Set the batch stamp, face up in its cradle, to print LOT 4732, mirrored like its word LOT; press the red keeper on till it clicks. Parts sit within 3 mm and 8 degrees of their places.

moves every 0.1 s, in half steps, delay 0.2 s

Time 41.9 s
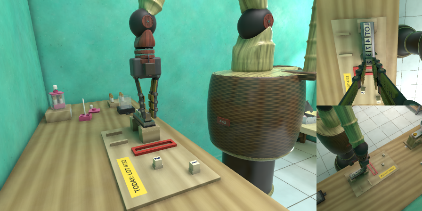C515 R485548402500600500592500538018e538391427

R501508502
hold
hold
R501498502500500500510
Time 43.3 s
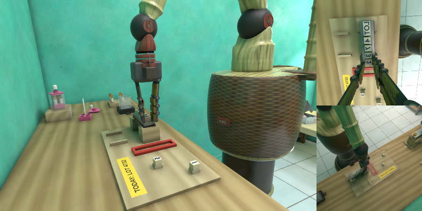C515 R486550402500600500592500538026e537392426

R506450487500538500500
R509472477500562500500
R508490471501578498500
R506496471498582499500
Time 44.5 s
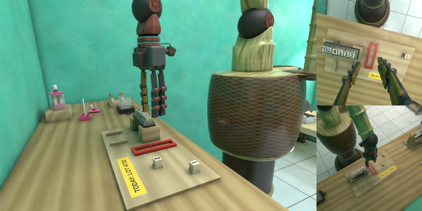C515 R490541388500600500557501418054e544388422

R501566502
R501540502
R501516502
R503504505
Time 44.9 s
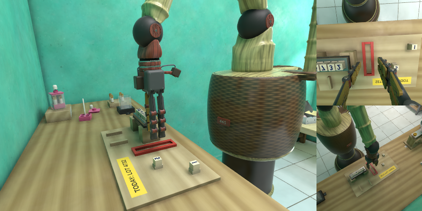C515 R490557385501600501539500408054e536398416

hold
hold
R499504502
R499512502
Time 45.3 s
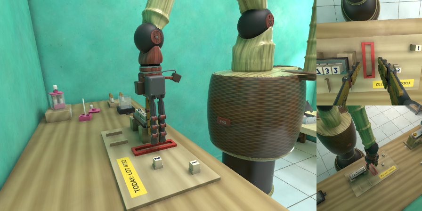C515 R490559386500600500539500408054e535399415

R501526502
R501534502500502500500
R501528502
R501516502
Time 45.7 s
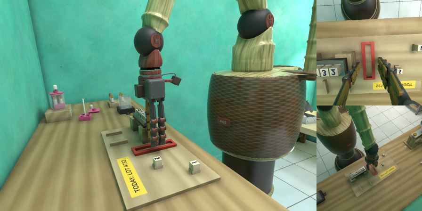C515 R490562386500600500539500408054e533401414

R501506502499500502500
hold
hold
R501496502500500500460
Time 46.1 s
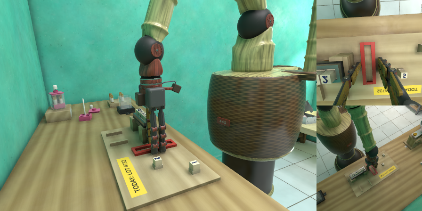C515 R490567386500600500538500408054e531405412

R501496502500500500460
R501496502500500500460
hold
hold
R501498502500500500460
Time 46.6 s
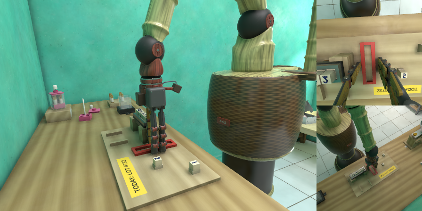C515 R490567386500600500538500408052e531405412

R499498502500500500490
R499498502500500500490
R499498502498500499490
hold
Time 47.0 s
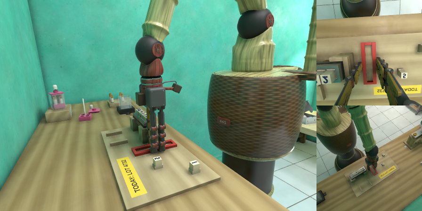C515 R490567386500600500538501408043e531405412

hold
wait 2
R501498502500500500500
hold
hold
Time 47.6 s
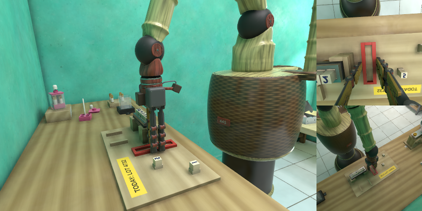C515 R490567386500600500538500408043e531405412

R501486502
R501470502
R499442502
R501420504500502500500
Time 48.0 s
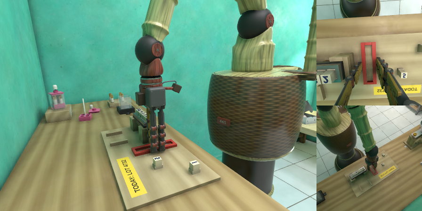C515 R490567386500600500538500408043e531404413

R497406510500512500500
R495410519501526498500
R487428538501552498500
R480452555501576498500
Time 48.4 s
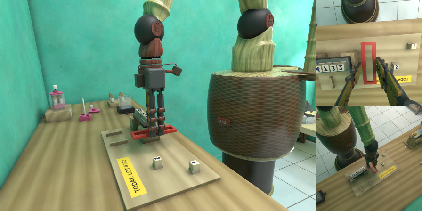C515 R490552386499600500535500406043e539394418

R478476564500588500500
R477490566500592500500
R479498565502592501500
R479498565502592501500
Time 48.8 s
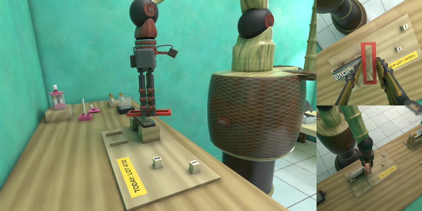C515 R486541396500600499485499401043e542388426

R480500563502592501500
R481504559500586500500
R485514546500562500500
R492520529502538501500
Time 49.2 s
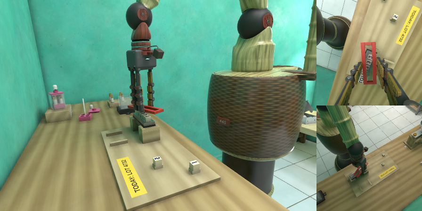C515 R482541410500600500425500434043e540387433

R499514512502518501500
R501504502
hold
hold
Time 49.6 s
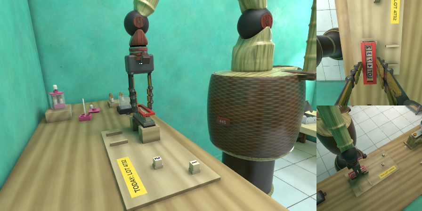C515 R479545417501600500408501462043e537390435

hold
hold
hold
hold
hold
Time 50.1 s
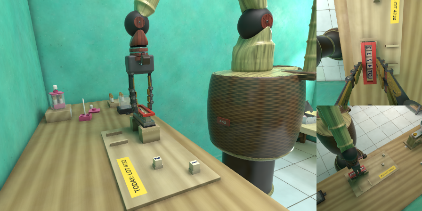C515 R479545416500600500408500462043e537390435

R502496499
hold
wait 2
R504498501498500508500
R508500502492500521500
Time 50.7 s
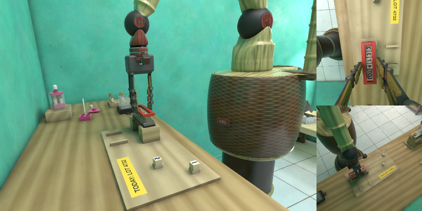C515 R479545416500600500408500462043e537390435

R512500503487498530500
R510500503490498522500
R504502501
R496502499
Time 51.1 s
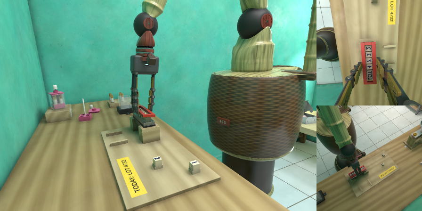C515 R480546416488599495409487461043e542387437

R494502498
R496500499502500494500
R500500500506500487500
R498504499509500482500
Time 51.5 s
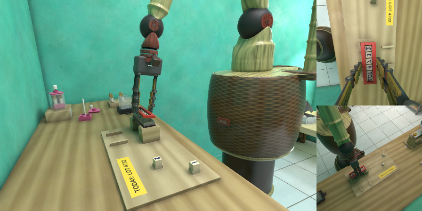C515 R480547416485599493409483461043e542388437

R498508499510500480500
R498508501506500485500
R501508502502500492500
R503508503
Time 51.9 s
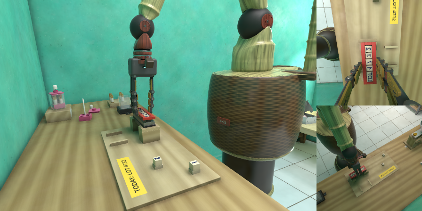C515 R480548416497600499408497461043e536391435

R504504501
R502500501
hold
hold
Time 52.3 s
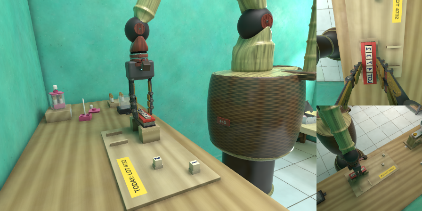C515 R479550416500600500408500461043e534392434

R502508501
R502514501
R502520501
R502524501
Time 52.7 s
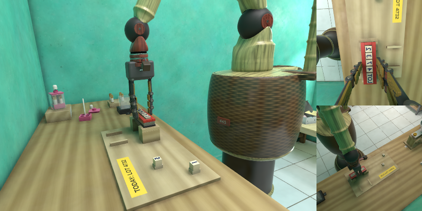C515 R479550416500600500408501461043e533393434

hold
hold
R502522501
R502520501
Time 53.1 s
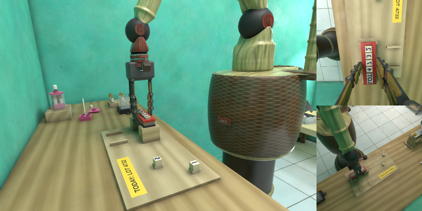C515 R479550416500600500408500461043e533393433

R502510501
R502502501
R502496501
R502492501
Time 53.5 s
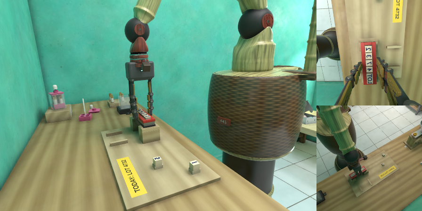C515 R479550416500600500408500461043e533393433

hold
hold
hold
hold
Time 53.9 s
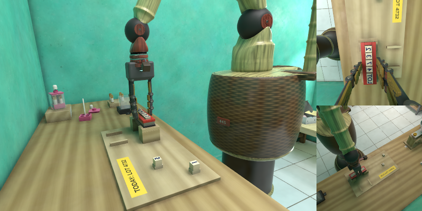C515 R479550416500600500408500461043e533393434

hold
R502496501
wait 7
R502498501500500500510
R502498501500500500509
hold
hold
hold
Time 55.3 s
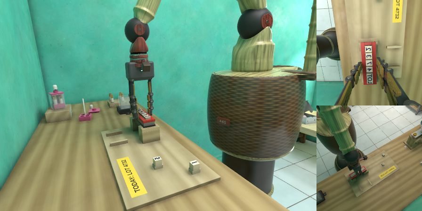C515 R479550416500600500408500461043e533393434

hold
R502494501500500500538
R502480501
R503464503499500502500
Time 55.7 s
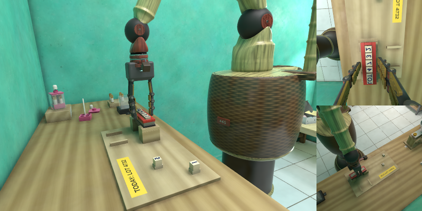C515 R479551416500600500408500461052e533393434

R511438505498500508500
R521418508494500513500
R537406510491500524500
R549408516488500534500e630434541
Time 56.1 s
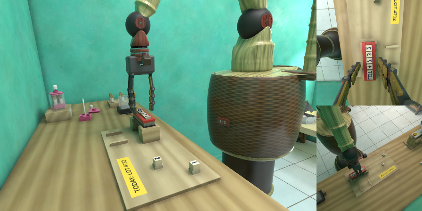C515 R480546416499600500408499461055e539388436

R557412518487500540500e643444545
R555420518487500540500e641460546
R542450514492500529500e601480533
R523476509496500515500e551494517
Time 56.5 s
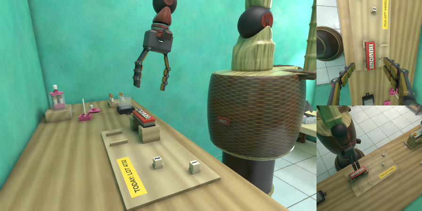C515 R489524419474596491412473462090e568374445

R505494504e515500504
R499498502500500500500e502500501
R499496502e500500500
Re498500499
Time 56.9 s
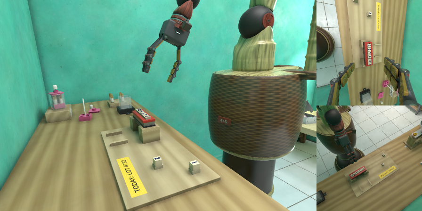C515 R495517421460591487417458464090e583371450

hold
hold
hold
R499498504
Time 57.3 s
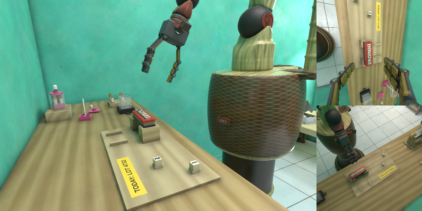C515 R495517421460591487417458464090e583371450

hold
hold
hold
hold
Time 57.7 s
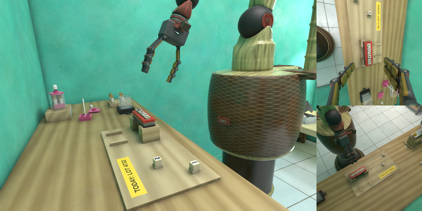C515 R495517421460591487417458464090e583371450

hold
hold
hold
hold
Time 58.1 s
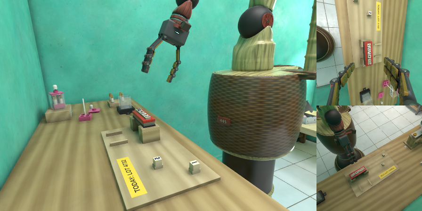C515 R495517421460591487417458464090e583371450

hold
hold
hold
hold
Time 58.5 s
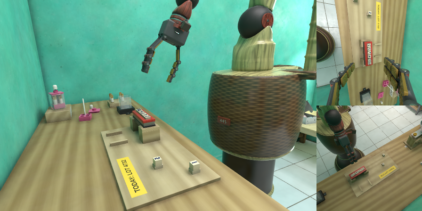C515 R495517421460591487417458464090e583371450

done
